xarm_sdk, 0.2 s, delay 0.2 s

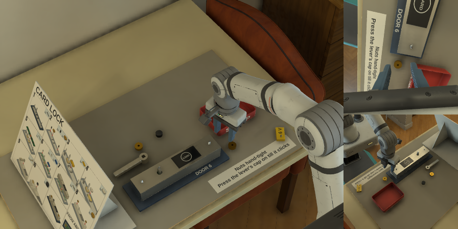R 549 47 897, 0 0 -100, 92 39 0, 40. Camera -289 591 2261, 56 -25 -79, -45 -89 -3
arm.set_servo_cartesian([549.4, 47.4, 897.2, -179.7, 0.0, 113.2])
arm.set_gripper_position(312)

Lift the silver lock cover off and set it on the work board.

arm.set_servo_cartesian([546.9, 151.4, 888.0, -179.5, 0.2, 102.6])
arm.set_gripper_position(601)
